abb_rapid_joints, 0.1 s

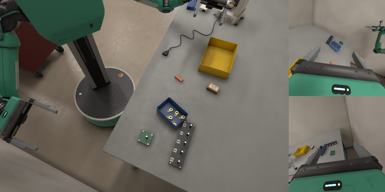R joints 31 31 1 122 -115 75 4, 612 -238 333, 71 63 -30, 60 -77 -20, 110. L joints -5 51 48 107 -67 85 -30, 460 526 312, 64 -70 -31, -68 -71 20, 110. Torso joints 664. Camera 920 -32 856, -42 20 -88, 49 87 -3
T_ROB_R: MoveAbsJ [31.4,31.3,1.1,121.9,-114.8,74.5,4.4], vmax, fine, tool0;
T_ROB_R: g_MoveTo 110.0;
T_ROB_L: MoveAbsJ [-5.2,51.2,48.4,106.8,-67.2,85.1,-29.9], vmax, fine, tool0;
T_ROB_L: g_MoveTo 110.0;
Set_torso [664.5];

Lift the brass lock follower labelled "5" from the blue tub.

T_ROB_R: MoveAbsJ [31.4,31.4,1.1,122.0,-114.8,74.6,4.4], vmax, fine, tool0;
T_ROB_L: MoveAbsJ [-5.2,51.1,48.4,106.9,-67.2,85.1,-29.8], vmax, fine, tool0;
T_ROB_L: g_MoveTo 70.0;
